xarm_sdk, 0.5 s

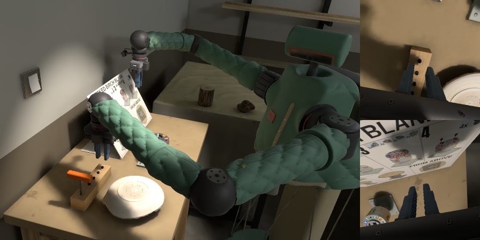R 707 -358 241, 0 0 -100, -43 -90 0, 14. L 865 34 102, -1 0 -100, -90 43 1, 23. Camera 823 977 739, -22 -87 -45, -98 20 10
right.set_servo_cartesian([707.0, -358.3, 240.7, 179.8, 0.1, -25.5])
right.set_gripper_position(108)
left.set_servo_cartesian([864.9, 33.9, 101.7, 179.6, -0.1, -115.7])
left.set_gripper_position(177)

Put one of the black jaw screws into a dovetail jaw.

right.set_servo_cartesian([706.6, -358.5, 240.9, 179.8, 0.1, -25.5])
left.set_servo_cartesian([866.3, 34.6, 94.3, 179.7, 0.0, -115.6])
